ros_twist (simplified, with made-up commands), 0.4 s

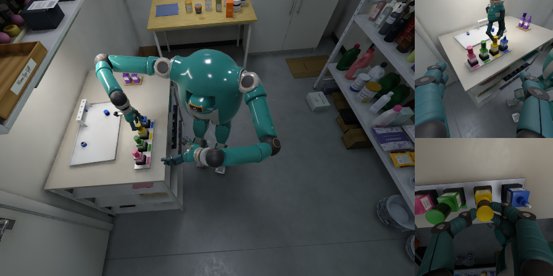R 329 -318 984, -5 2 -100, -93 -37 4, 19, tips 0 -18 144, 12 18 145, -12 17 146. L 457 -5 1097, -16 -87 -47, -97 22 -8, 126, tips 0 75 145, 12 -74 147, -12 -74 147. Base. Camera 793 305 1874, -48 -21 -85, -32 95 -5

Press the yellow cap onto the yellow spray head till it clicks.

right_twist: {linear: {x: 0.000, y: 0.001, z: 0.009}, angular: {x: 0.00, y: 0.00, z: 0.00}}
right_gripper: {position: 0.004}
right_thumb: {thumb_x: 0.000, thumb_y: -0.033, thumb_z: 0.018}
right_index: {index_x: 0.000, index_y: 0.023, index_z: 0.012}
right_middle: {middle_x: 0.000, middle_y: 0.028, middle_z: 0.014}
left_twist: {linear: {x: 0.000, y: 0.000, z: 0.000}, angular: {x: 0.00, y: 0.00, z: 0.00}}
left_gripper: {position: 0.126}
left_thumb: {thumb_x: 0.000, thumb_y: 0.000, thumb_z: 0.000}
left_index: {index_x: 0.000, index_y: 0.000, index_z: 0.000}
left_middle: {middle_x: 0.000, middle_y: 0.000, middle_z: 0.000}
cmd_vel: {linear: {x: 0.000, y: 0.000}, angular: {z: 0.000}}
